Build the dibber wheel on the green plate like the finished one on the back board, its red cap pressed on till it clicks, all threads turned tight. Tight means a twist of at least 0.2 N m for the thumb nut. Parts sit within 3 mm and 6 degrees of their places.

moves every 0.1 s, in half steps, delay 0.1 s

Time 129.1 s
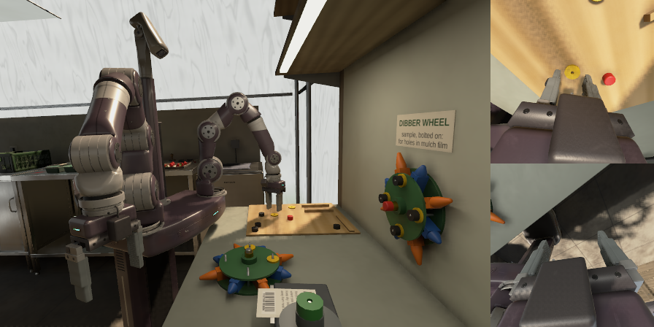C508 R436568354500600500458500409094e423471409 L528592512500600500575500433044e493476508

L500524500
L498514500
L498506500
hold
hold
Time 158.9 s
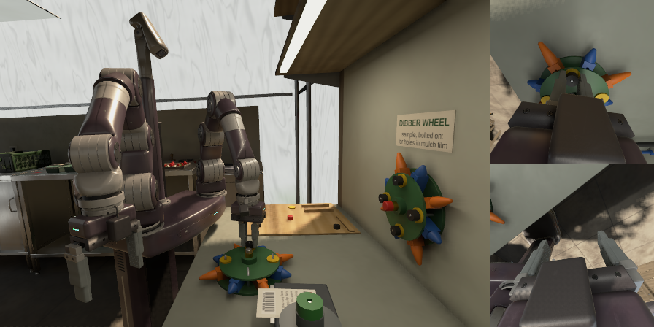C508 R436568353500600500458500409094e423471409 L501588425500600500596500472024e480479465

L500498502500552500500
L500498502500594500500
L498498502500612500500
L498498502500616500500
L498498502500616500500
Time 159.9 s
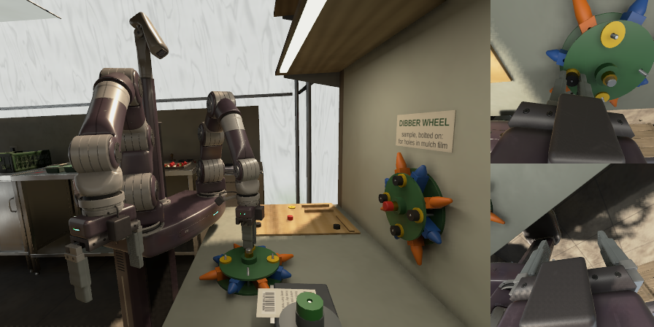C508 R437568353500600500458500409094e423471409 L501589425500600500459500409024e480479465

L498498504500616500500
L498498504500616500500
L498498504502616500500
L500498504502616500500
L500498504500616500500
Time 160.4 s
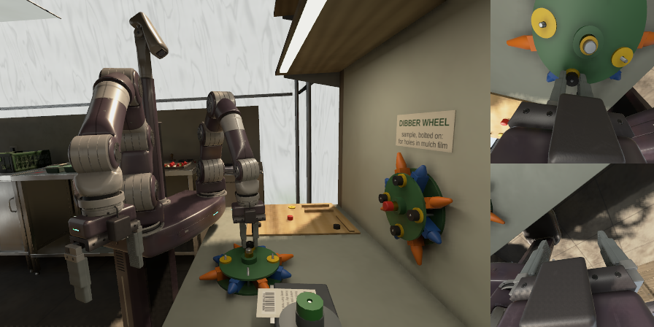C508 R436568353500600500458500409094e423471409 L501589425500600500400500497024e480479465

L500498504500616500500
L500498504500616500500
Re500500500 L500498504500618500500e502494496
L500498504500616500500
L500498504500616500500
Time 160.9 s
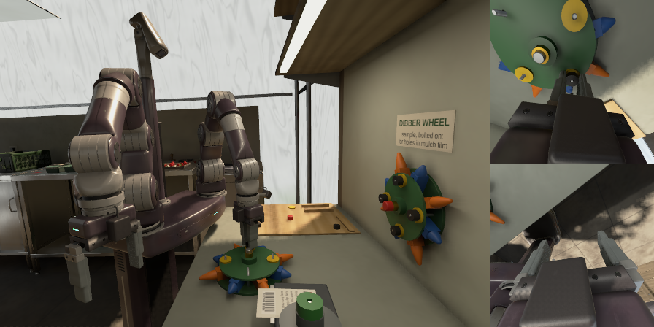C508 R436568353500600500458500409094e423471409 L501589425500600500453500588024e480479465

L500498502500618500500
L500498502500616500500
L500498502500612500500
L500496502500604500500
L500496502500564500500
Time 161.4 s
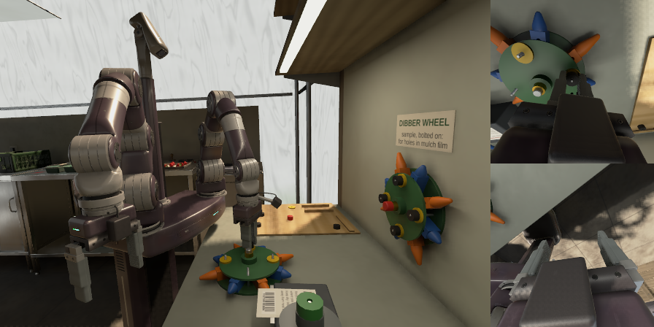C508 R436568353500600500458500409094e423471409 L501589425500600500557500582024e480479465

hold
L500498504500502500500
hold
L500498504500492500510
L500498504500452500509
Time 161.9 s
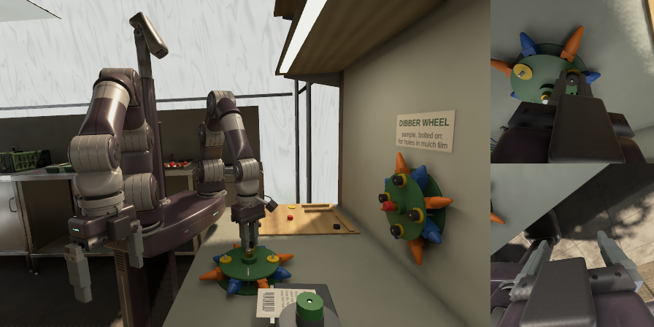C508 R436568353500600500458500409094e423471409 L501589425500600500578500563023e480479465

L500498504500406500500
L500498502500386500500
L500498502500384500500
L500498502500384498500
L498498502500382498500
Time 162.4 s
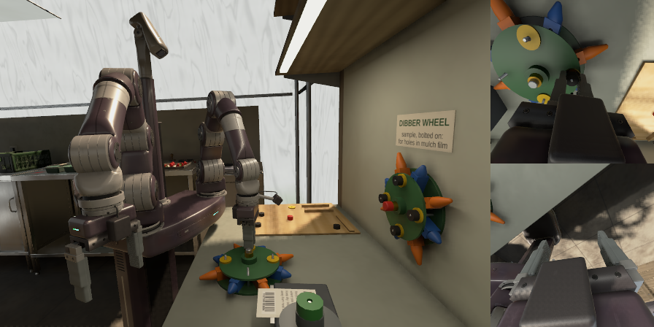C508 R436568353500600500458500409094e423471409 L501589425500600500508500600032e480479465

L498500502500384500500
L500500502500384500500
L500498504500384500500
L500498504500384500500
L500498502500384500500
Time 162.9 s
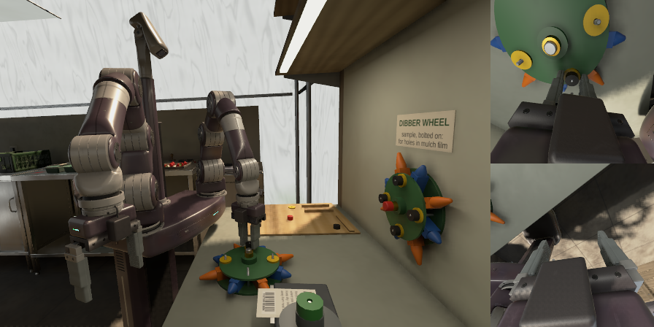C508 R436568353500600500458500409094e423471409 L501589425500600500414500551032e480479465

L500500500500384500500
L500500502500384500500
L500498502500384500500
L500498502500384498500
L498498502500384498500
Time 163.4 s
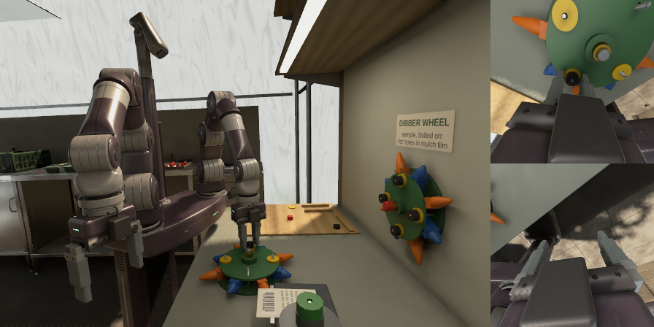C508 R436568353500600500458500409094e423471409 L501589425500600500416500446032e480479465

L498500502498392500500
L500500502498406500468
L500498502500446500500
L500498502500482500500
hold
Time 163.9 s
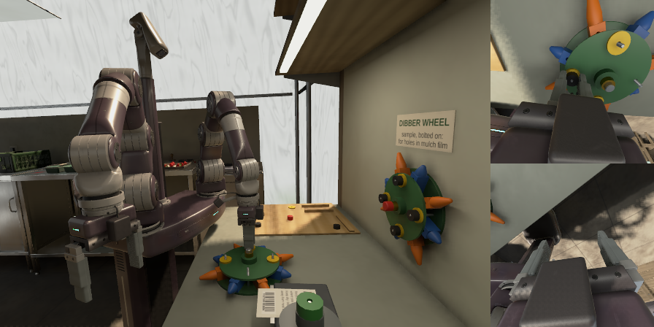C508 R436568353500600500458500409094e423471409 L501589425501600500488500401023e480479465

L500498502500508500500
L500498502500550500500
L500498502500594500500
L500498502500612500500
L500498502500616500500
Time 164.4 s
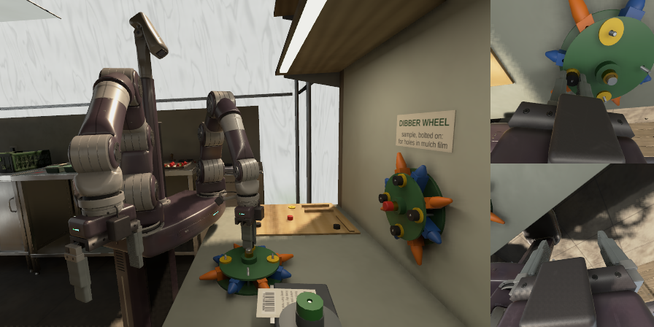C508 R436568353500600500458500409094e423471409 L501589425501600500454500411023e480479465

L500498502500616500500
L500498502500616500500
L500498502500618500500
L500498502500616500500
L500498502500616500500
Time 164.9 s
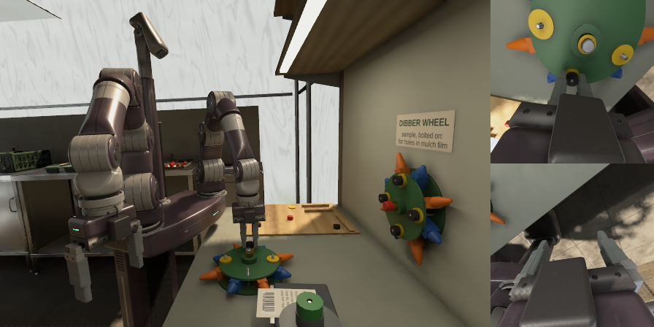C508 R436568353500600500458500409094e423471409 L501589425500600500400500502023e480479465

L500498502500616500500
L500498502500618500500
L500498502500618500500
L500498502500616500500
L500498502500616500500
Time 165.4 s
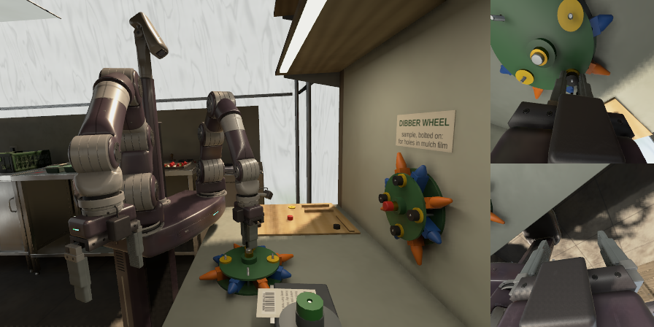C508 R436568353500600500458500409094e423471409 L501589425500600500458500591023e480479465

L500498502500614500500
L500498502500608500500
L500498502500576500500
L500498502500540500500
L500498502500516500500
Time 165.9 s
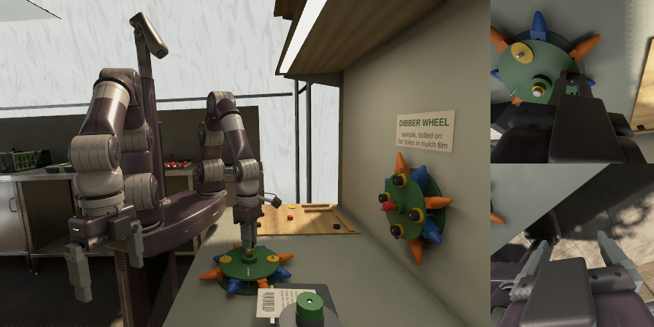C508 R436568353500600500458500409094e423471409 L501589425500600500551500586023e480479465

hold
hold
L500498502500534500500
L500498502500566500500
L500498502500548500500
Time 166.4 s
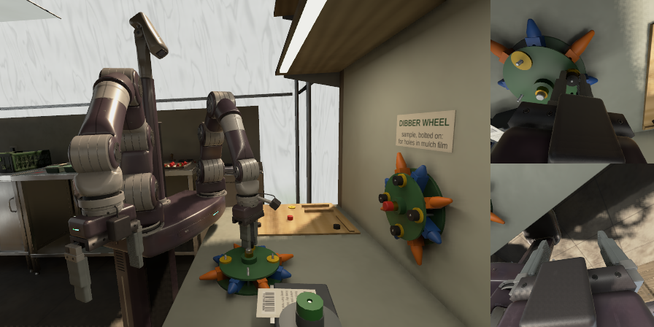C508 R436568353500600500458500409094e423471409 L501589425500600500566500575023e480479465

L500498502500516500500
hold
hold
L500498502500500500510
L500498502500500500509
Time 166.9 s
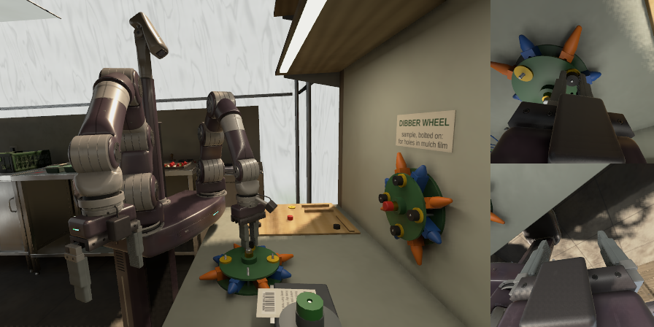C508 R436568353500600500458500409094e423471409 L501589425500600500580500560023e480479465

hold
hold
L498498502500474500500
L500498502500426500500
L500500502500400500500
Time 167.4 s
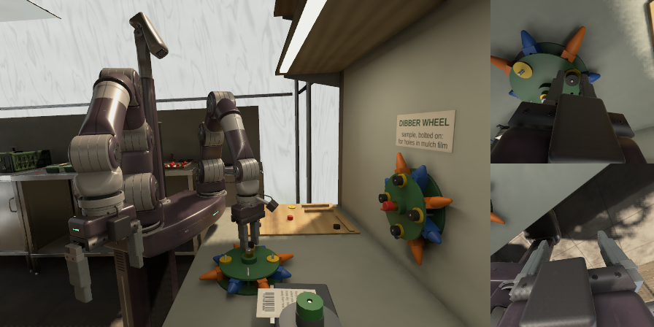C508 R436568353500600500458500409094e423471409 L501589425500600500570500572032e480479465

L500500502500402500500
L500500502500428500468
L500498502500468500500
hold
hold
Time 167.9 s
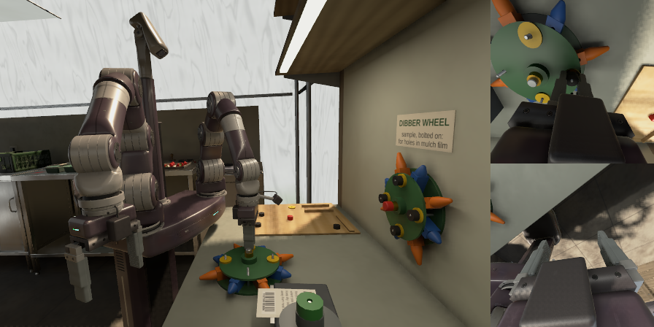C508 R436568353500600500458500409094e423471409 L501589425500600500514500599023e480479465

L498498502500526500500
L498498502500572500500
L498498502500578500500
L498498502500542500500
hold
